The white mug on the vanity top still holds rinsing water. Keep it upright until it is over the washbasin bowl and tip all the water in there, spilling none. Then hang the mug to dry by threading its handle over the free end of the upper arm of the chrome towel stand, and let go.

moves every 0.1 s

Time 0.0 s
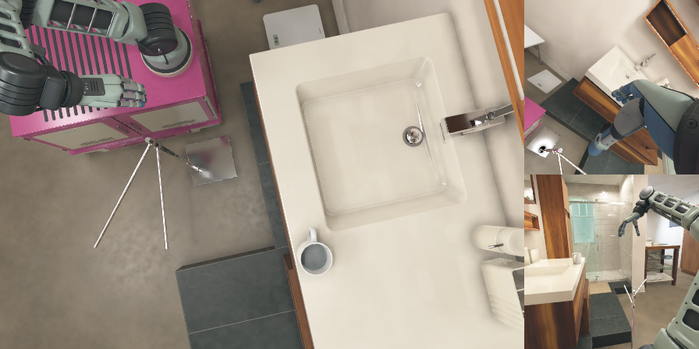C586 R424711307500600500598499521081t513490603i518589604m503590605r489590602l476588586e354726369

R499499501
Rt500499500i500502500
Rt500493497i500508496m500505498r500502499
Rt498486492i500515491m500512493r500508496l500504497
Rt500483489i500517489m500517489r500515490l499508494
Rt498486489i500516488m500516488r500516489l498514487
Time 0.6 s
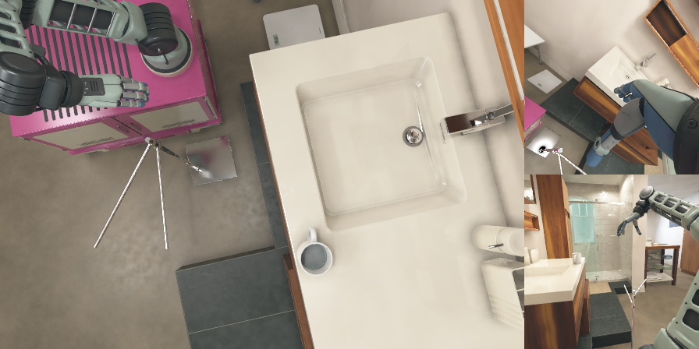C586 R424711307500600500598500521081t511477596i518600599m503601599r489598598l477590584e354726369

Ri500510491r500510492
Ri500506493r500507494l498511488
Rt500499499
Rt502499499r500503498
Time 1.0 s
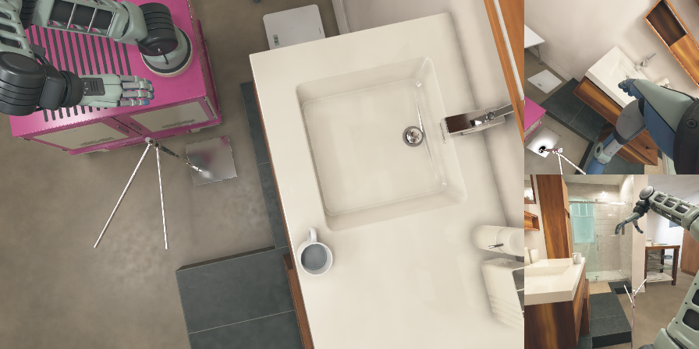C586 R424711307500600500598500521081t510469590i518609590m503611591r489610588l475602573e354726369

R503500499498501500500
R509500495496501500500
R518501489493502500500
R528501482489504500500t501500500
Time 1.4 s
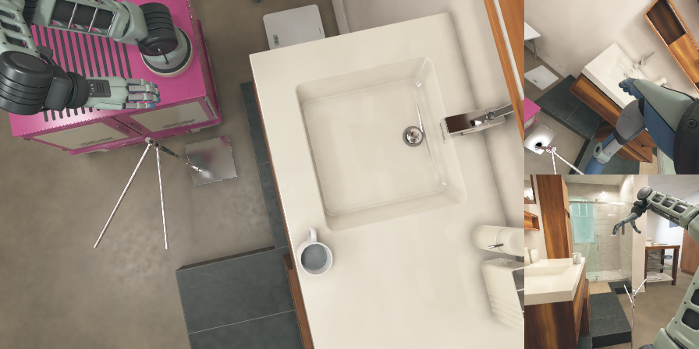C586 R428711304500600495598501519081t512469589i518610590m503611591r489611588l475603572e356725369

R536501477486505500500
R541501474484506500500
R543501473483506500500
R544500473484505500500
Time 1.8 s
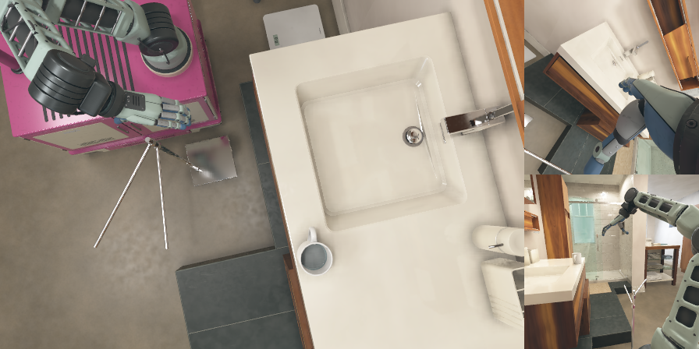C586 R445712292498596473599505510081t513469589i518610590m503611591r489611588l474604572e366720369

R544501473484504499500
R545502474484504499500
R545503474484504500500
R545505474485504500500
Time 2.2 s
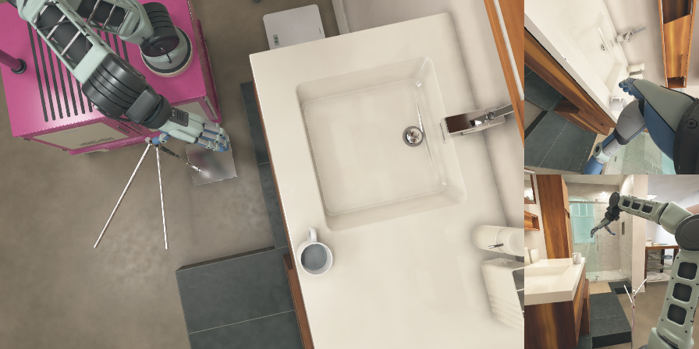C586 R465713279496588452600506502081t513469589i518610590m503611591r489611588l474604571e380715369

R544507475485504499500
R544510476484504499500
R544513475484504499500
R543516475484503499500
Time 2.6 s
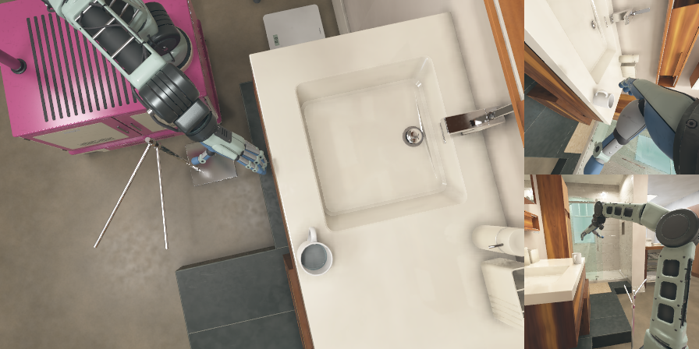C586 R484717267493575434600505495081t513469589i518610590m503611591r489611588l474604571e395712370

R540519476484503499500
R536523477485503499500e528498498
R530525478485502499500e519501491
R524528477486502499500e517501492
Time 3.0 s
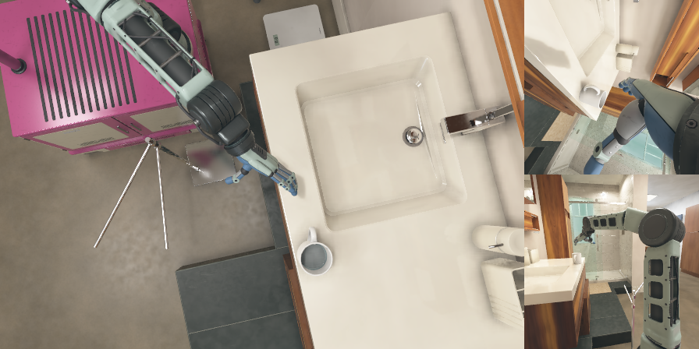C586 R500726256490559420599503490081t513469589i518610590m503611591r489611588l474604571e407711369

R517527481488502499500e517501495
R510520487491501499500
R504513492494500499500
R501506497
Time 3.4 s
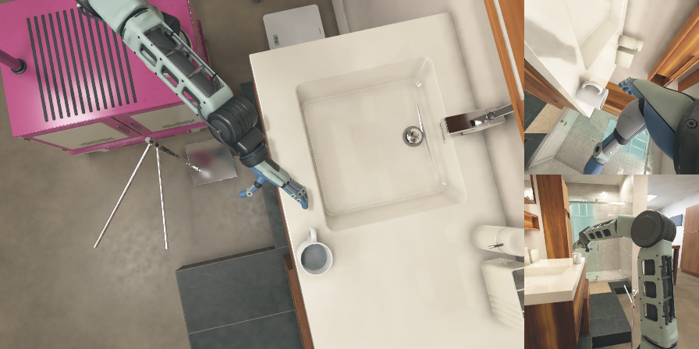C586 R506736250489547413599500488081t513469589i518610590m503611591r489611588l474605571e412711368

hold
hold
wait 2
R498498501
R497498501
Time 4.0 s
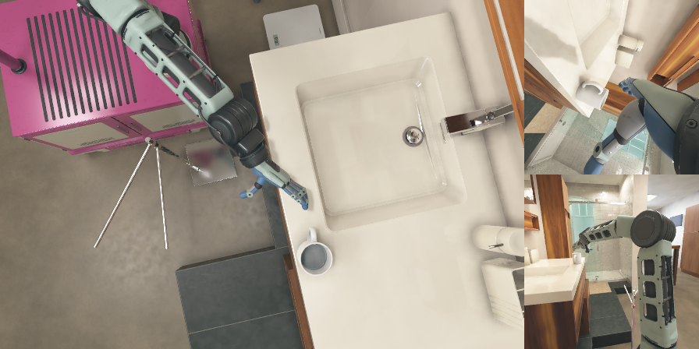C586 R506736249489547412599500488081t513469589i518610590m503611591r489611588l474605571e412711368

hold
hold
R499503498
R499509496
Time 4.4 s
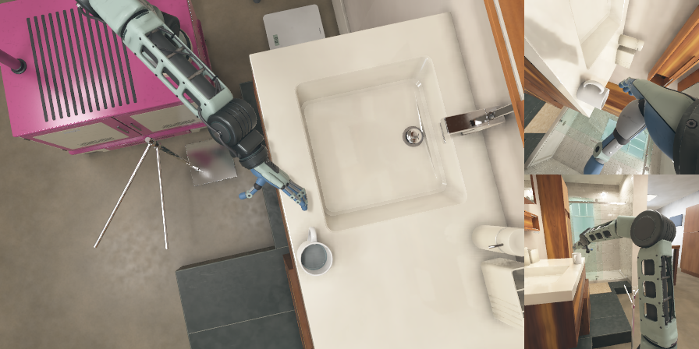C586 R505737248489547412599500488081t513469589i518610590m503611591r489611588l474605571e412711368

R498517492
R498522489500499500500
R499525487
R499527486
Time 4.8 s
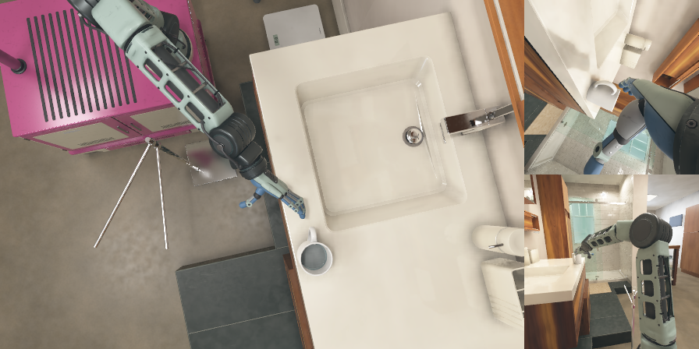C586 R505748243490547412599501489081t513469589i518610590m503611591r489611588l474605571e413712363

R499526485500499500500
R500525484
R502522483500499499500e502507479
R505517484499498499500e500508477
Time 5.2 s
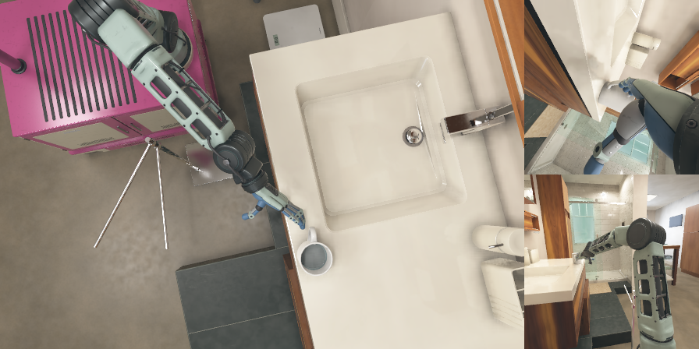C586 R506759236491547412600500490081t513469589i518610590m503611591r489611588l474605571e415714355

R508510490e501507480
R514503499e502506486
R517499503500500500500e502506486
R518498502e502507484
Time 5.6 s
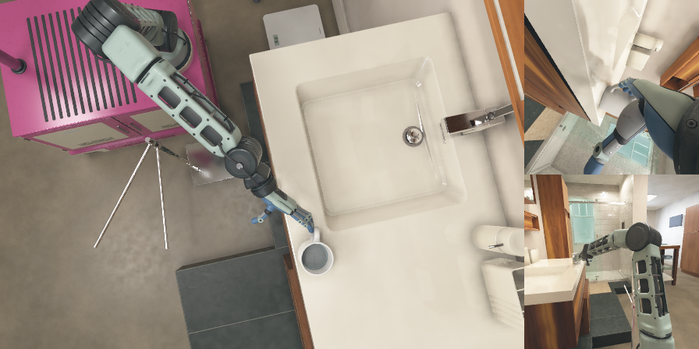C586 R513761234492547412600500491081t513469589i518610590m503610591r489611588l474605571e415717348

R518498501e501508482
R518498499e501509480
R517498498e504509481
R518498497e508509484
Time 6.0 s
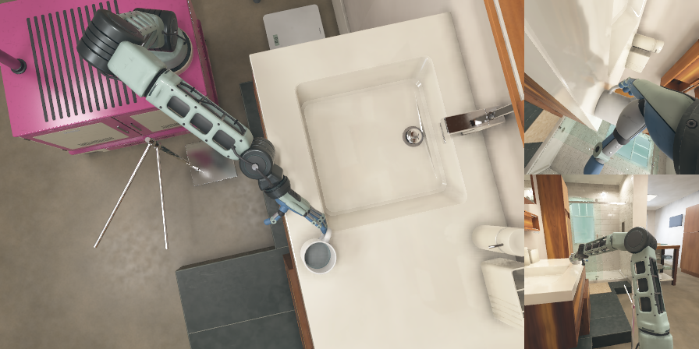C586 R521761233492547412600500491081t513469589i518610590m503610591r489611588l474605571e416721340

R518498495
R517499492m500501499
R516499490
R516498489
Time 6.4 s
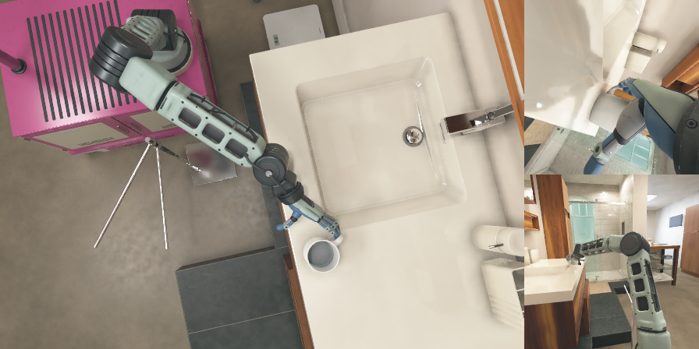C586 R529761229492547412600500491081t513469589i518610590m503611591r489611588l474605571e420725332

R514498487
R513498485500501500500
R512498483
R511498481500502500500
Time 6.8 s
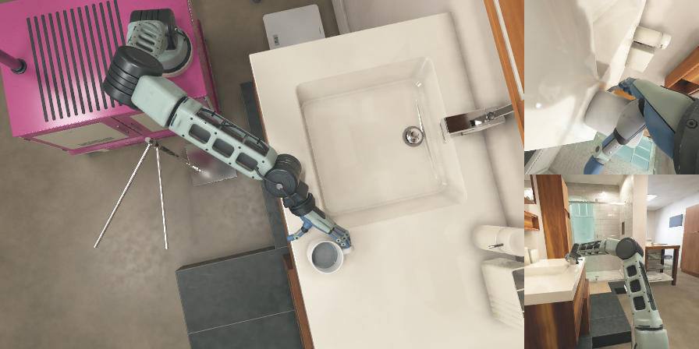C586 R535761222491547412599500490081t513469589i518610589m503611590r490611588l474605570e425732324

R509498479499504500500
R507499478499505500500
R503498482500507499500r500501499l500501499
R501498486500509499500r500502498e514513489
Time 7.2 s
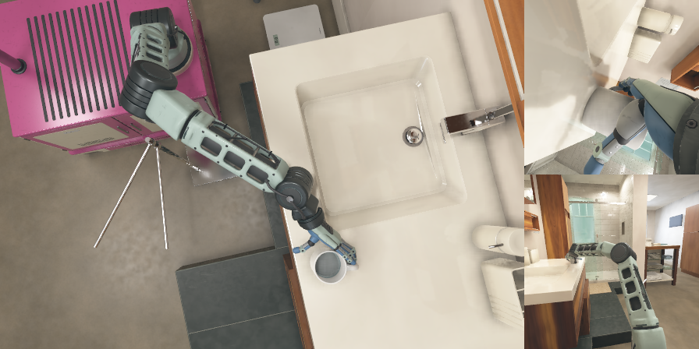C586 R538761214483547414598500481081t513469589i518610589m503611590r490609589l474606569e433738318

R500498490499510500500e513512491
R499499492500510500500e512511492
R499498494500510500500r499502498e512511492
R498498494500510500500r499503498
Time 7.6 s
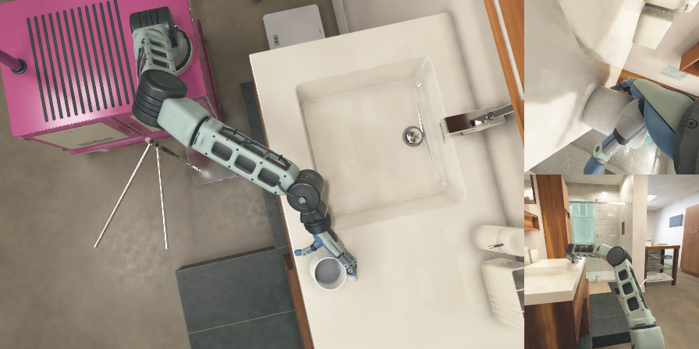C586 R538761210470547417594500467081t513469589i518610589m503611590r490610588l474606568e438743314

R499498496500510500500l500499501
R499498497499510500500l500499502
R499499497499510500500e515510496
R498498497500511499500l501499502e514513493
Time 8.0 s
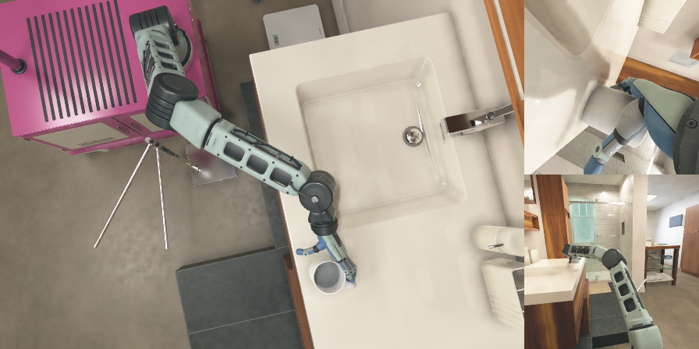C586 R537761209458547422588500453081t513469589i518610589m503611590r490611587l473606569e445746313

R498499497500511499500e516512495
R498499498500510500500e518511498
R499498498500510500500e518513497
R498499497500510500500r498502499e518516495
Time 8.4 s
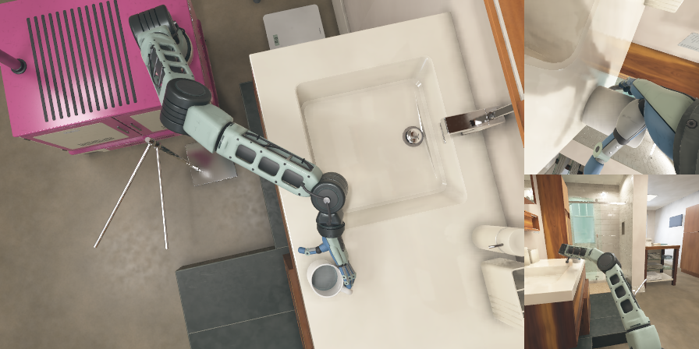C586 R537761208446547430580500439081t513469589i518610589m503611590r490611588l474605570e452751311

R498499498499508500500e515513496
R498499500499506500500
hold
hold
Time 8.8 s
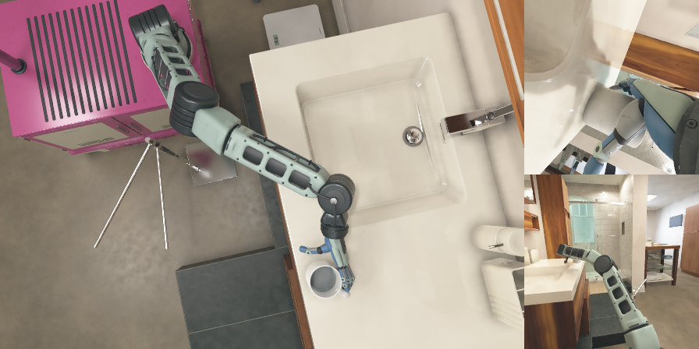C586 R536761207441547434575500434081t513469589i518610589m503611590r490611588l474605570e457755311

Rl501500500
hold
Rr498501499
R499498501500498499500
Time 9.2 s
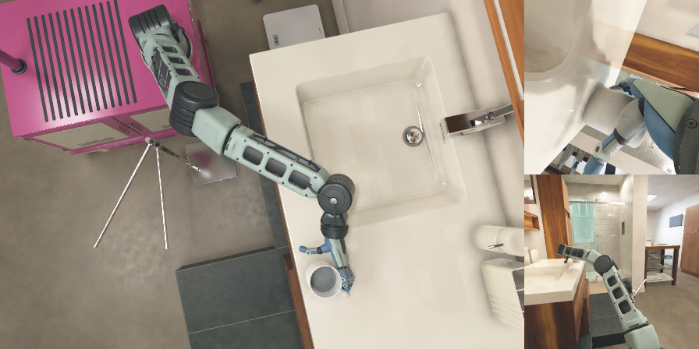C586 R536761207442547434575500434081t513469589i518610589m503611590r489611588l474606569e457755311

R500496503500495499500
R501494505500490500500
R501493507500487500500
R500491509500484500500l500500499
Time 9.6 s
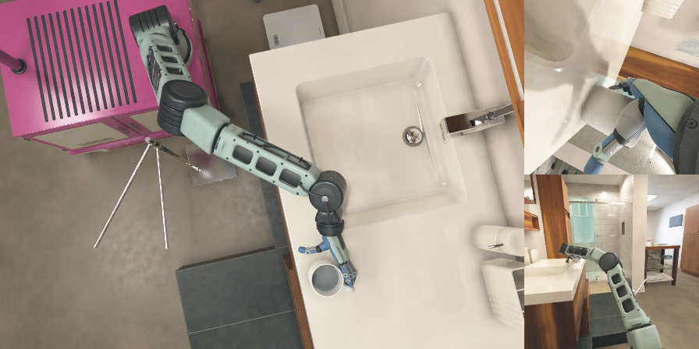C586 R538759209453547426585501447081t513469589i518610589m503611590r490611588l474605570e450751310

R499489510500482499500
R497487511500482499500
R497488511500482499500
R496487510499482499500r497502498
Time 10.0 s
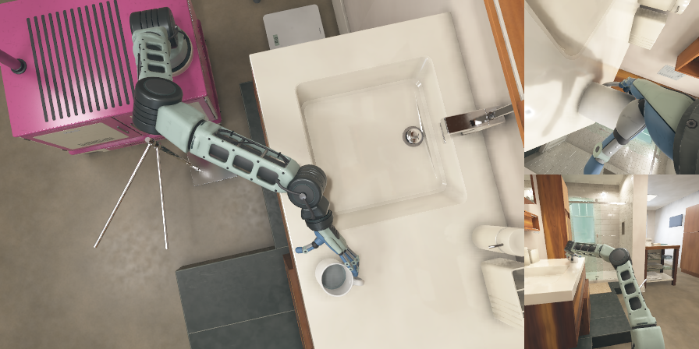C586 R538755213475547415596500472081t513469589i518610589m503611590r488612587l475604572e436746310

R494487509500482500500r499500500
R492486510501482500500r501499501
R491484510500482499500r502499501
R489483510500482499500
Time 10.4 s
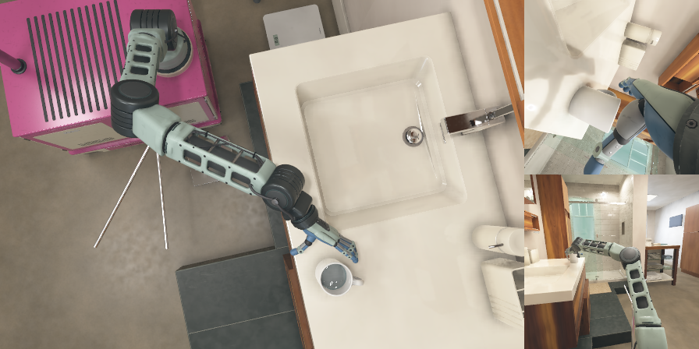C586 R536749217499547412600500499081t513469589i518610589m503611590r489612587l475604572e422745308

R489483511500482500500
R487481511500482500500
R486480510500483500500
R485480509500484500500
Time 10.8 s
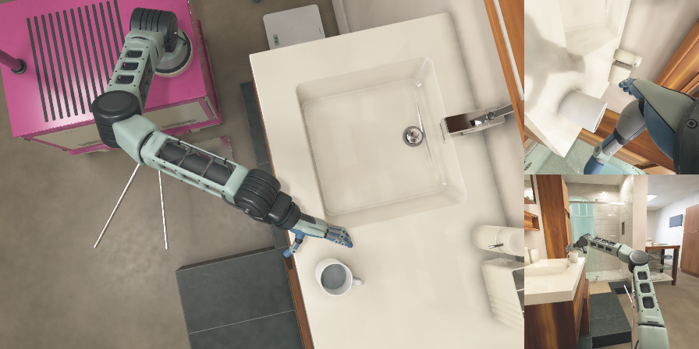C586 R531741222521547414597500525081t513469589i518610589m503611590r489611587l475604572e411750303

R487482509500485500500
R489486507501489500500
R492491504500493500500
R496495502
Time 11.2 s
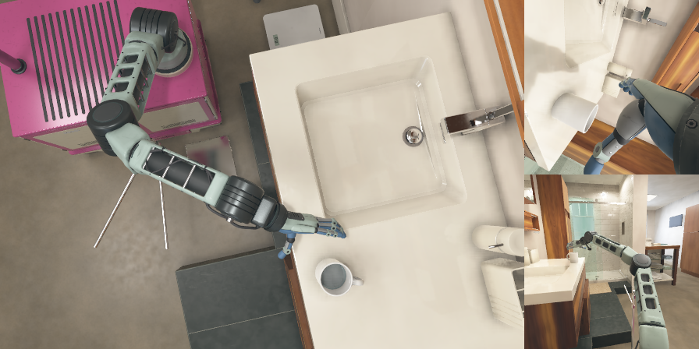C586 R528736224534547418592500539081t513469589i518610589m503611590r489611587l475604572e407756299

R498498501500499500500
hold
hold
hold
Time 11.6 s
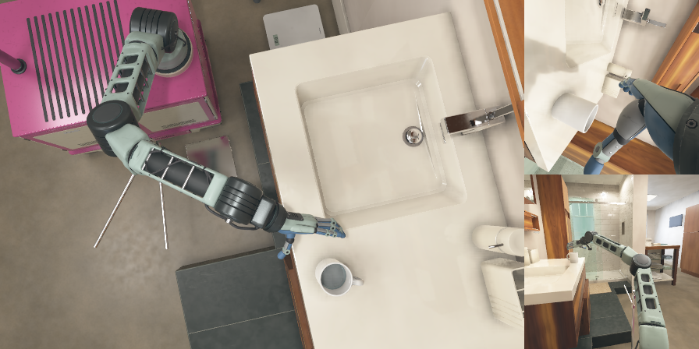C586 R528736224534547419592500539081t513469589i518610589m503611590r489611587l475604572e407756298

hold
R500498502
R501498502
hold
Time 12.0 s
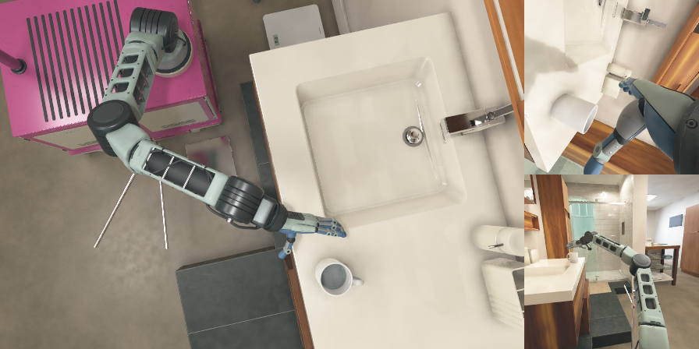C586 R528736224534547419592500539081t513469589i518610589m503611590r489611587l475604572e407756299

hold
hold
Re499494504
R499499501e499483513
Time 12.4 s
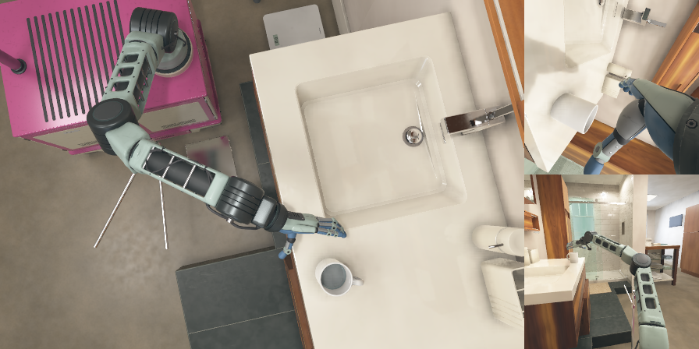C586 R528736224534547418592500539081t513469589i518610589m503611590r489611587l475604572e407755299

Re499477519
Re501476520
R499499501e503478519
Re505480519
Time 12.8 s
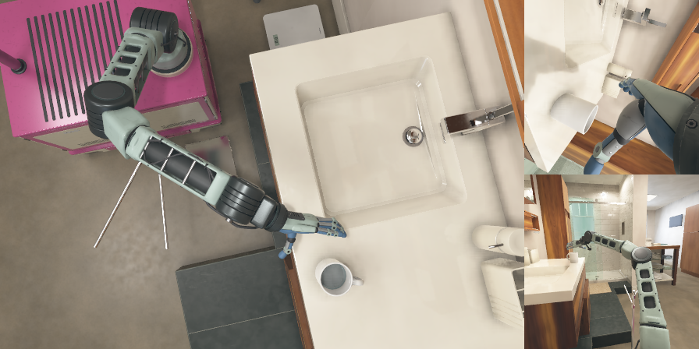C586 R528736224534547418592500539081t513469589i518610589m503611590r489611587l475604572e408745308

Re507481519
Re508482518
Re509484518
Re509486516
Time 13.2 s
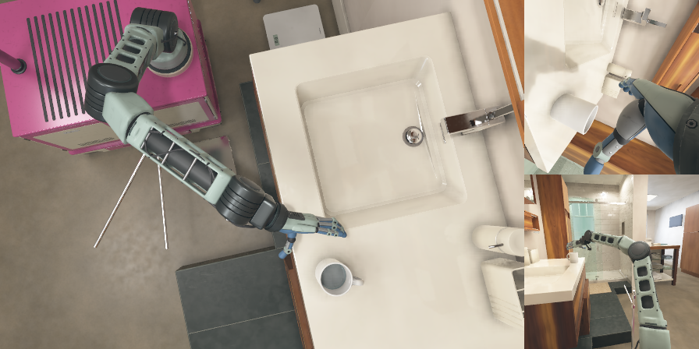C586 R528736224534547418592500539081t513469589i518610589m503611590r489611587l475604572e411737316

Re507490511
hold
hold
hold
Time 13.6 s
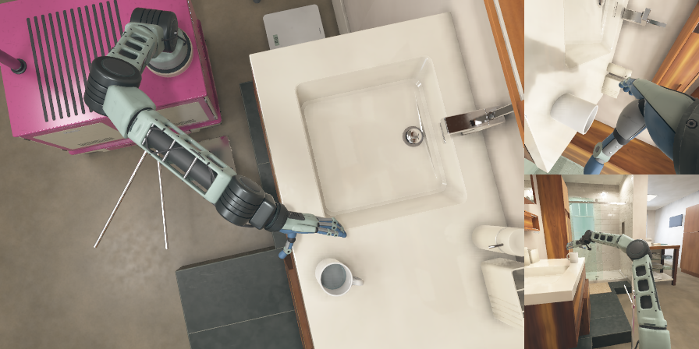C586 R528736224534547418592500539081t513469589i518610589m503611590r489611587l475604572e412735319

R500503498
R502508495500499500500
R505515490500495500500
R507519486500492500500
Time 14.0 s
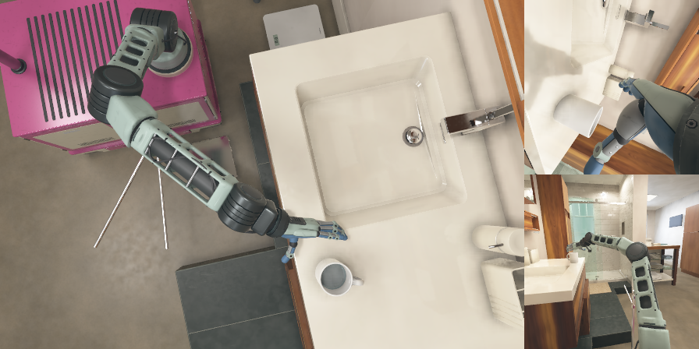C586 R530741221538547420590501543081t513469589i518610589m503611590r489611587l475604572e413738315

R506519485500490499500
R506516488500488500500
R505513489500488500500
R505510490500488500500t500501501r500498502l500501499
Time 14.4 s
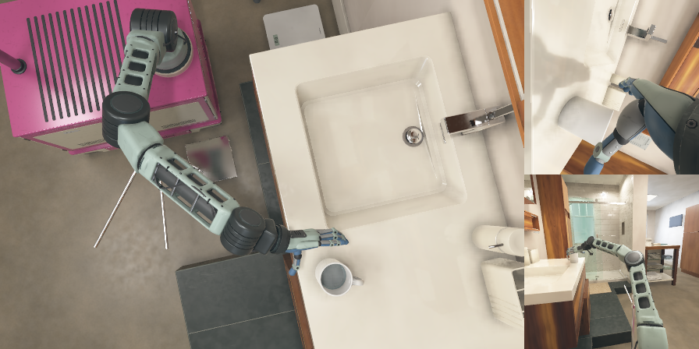C586 R534749216551547428582500558081t513469589i518610589m503611590r489611587l475604572e415751303

R504509490500489500500t500504503i500497502m500498501
R506509491500489500500t500502502i500497503m500496503r500497503l501498502
R507509490500490499500t500504504i500496504m500495505r500496503
R509510489500491499500i500496504m500495505r500494504l501496504
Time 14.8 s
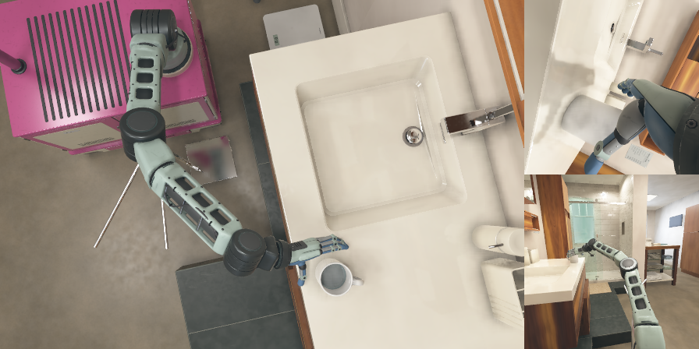C586 R537753211562547437571500570081t513473593i518607593m503607594r489607591l475602574e423762295

R511511487500494500500i500494504m500496504r500494504
R513512486t500505504i500493505m500495504r500495504l501495505
R512509489t500509505i500494504m500494504r500496503l501498502
R508505492i500495503m500494503r500495503l500497503
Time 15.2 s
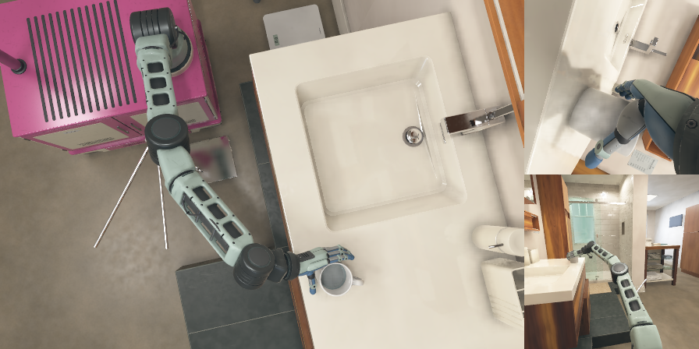C586 R543758206564547439568500573081t513480598i517599598m503600599r490601596l476598578e437770293

R503502496t500501500i500496502m500495503r500496503l500497503
Rt500499500r500497502l500497503
Rt499500500
Rt500503502i500497503m500496503r500495503l500496503
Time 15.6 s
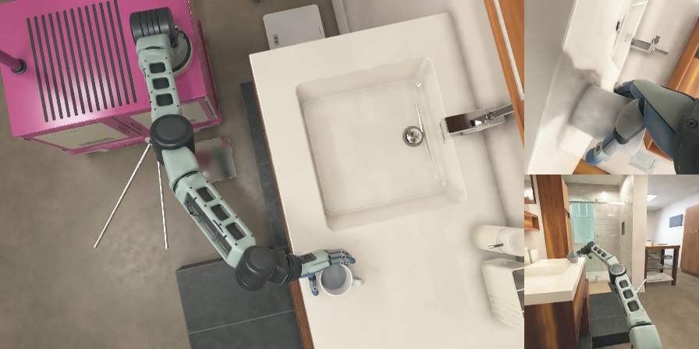C586 R543759205564547439569500573081t513481599i517596600m503596602r490597598l476595581e440772293

Rt500504502i500497502m500495503r500495503l500496503
R499498501i500494504m500495503r500495503l500496503
Rt500504502i500490504m500494502r500495502l500497502
Ri500492503m500494501r500495501l500501500
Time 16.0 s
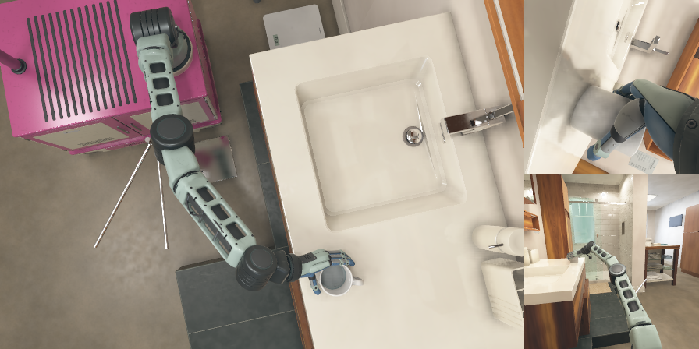C586 R544759205564547439569500573081t513485601i517588605m503590605r490590602l476591584e440772293

Rt500503501i500495501m500495500r500495501
Rt500504502i500496500m500495500r500494500
Ri500502499m500495500r500495500
Rt500503502m500495500r500495500
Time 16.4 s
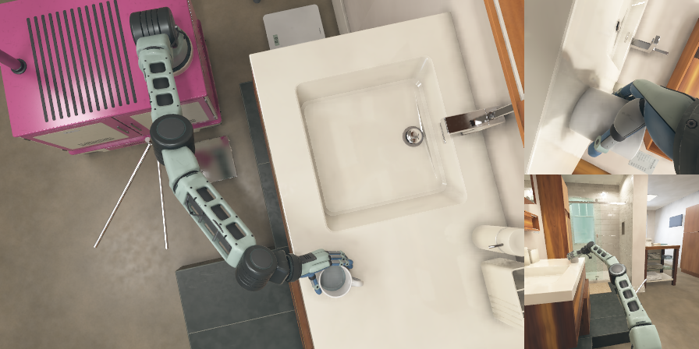C586 R544759205564547439569500573081t513488603i517583606m504583605r490583602l476591583e440772293

Rt500499500m500495500r500495500
Rm500495500r500495500
Rm500495500r500495500
Rm500499500r500495500
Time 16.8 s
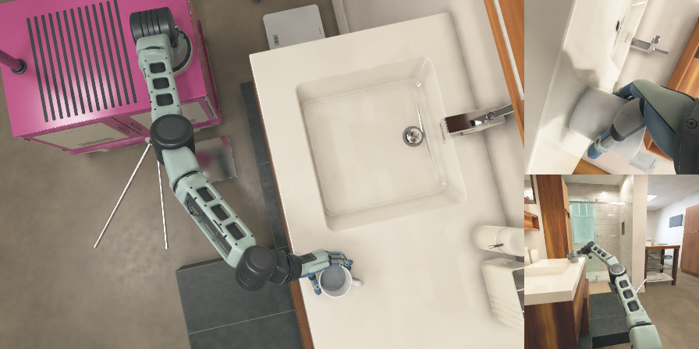C586 R544759205564547439569500573081t512486602i517584606m504578605r490578602l476591583e440772293

Rt501522505i500493502m500496500r499500500l500496503
Rt501543503i500482502m500490499r500498500
Rt502557497i500474502m500485499r500496500l500495503
Rt502553496m500484498r501491500
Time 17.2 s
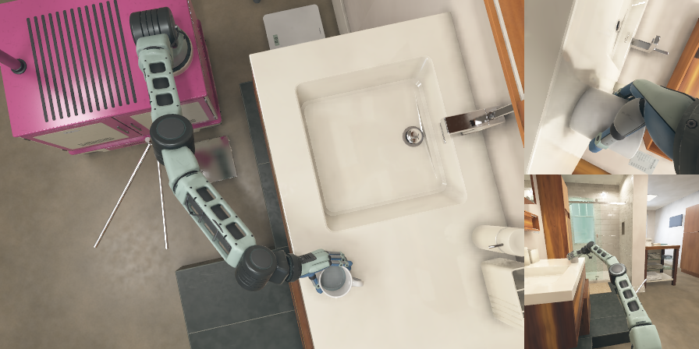C586 R543759205564547439569501573074t513493604i518581607m503578605r489578602l476588585e440772293

Rr501492500
Rt501552496r500495500
Rr500497500
hold
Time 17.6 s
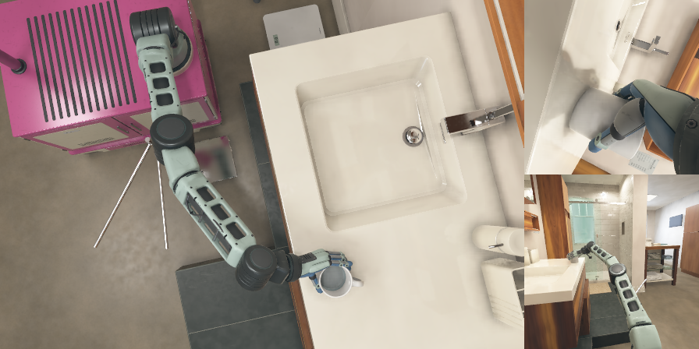C586 R543759205564547439569501573073t514493604i518580607m503577605r489577602l476588586e440772293

R499498501
R499495501t500552496m501485498r501495500
R499491501
R499486501
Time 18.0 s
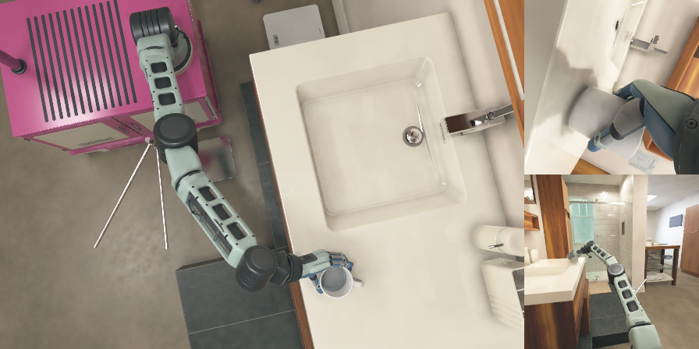C586 R544757205564547439569500573073t515493604i518580607m504577605r490577602l476587586e442772293

R498485501t497552496i499476501
R499489502
hold
hold
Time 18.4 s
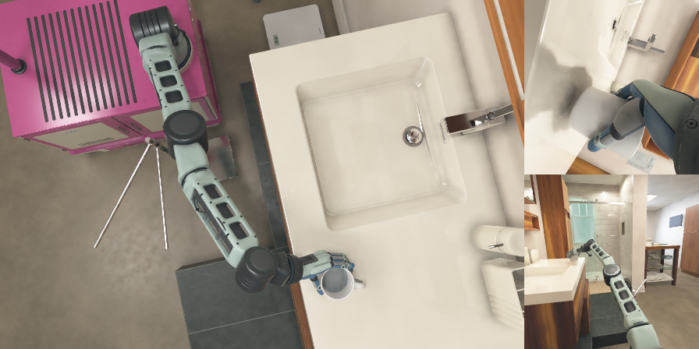C586 R544754205564547439569500573073t515493604i518580607m504577605r490577602l476587586e449772296

R498497502t496552496l501499500
R498497502
hold
Rt495552496
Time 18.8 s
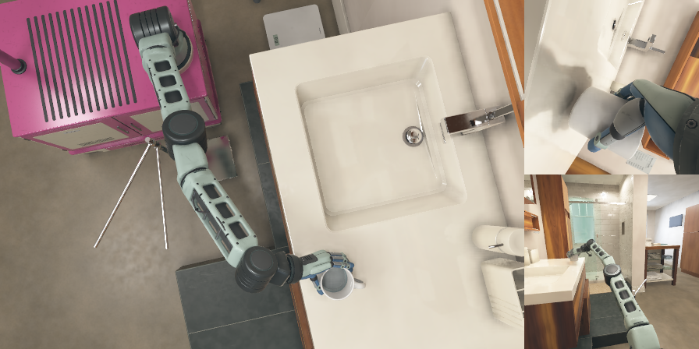C586 R544754205564547439569500573073t515493604i518580607m504577605r490577602l478587586e448772295

hold
hold
R497497501
hold
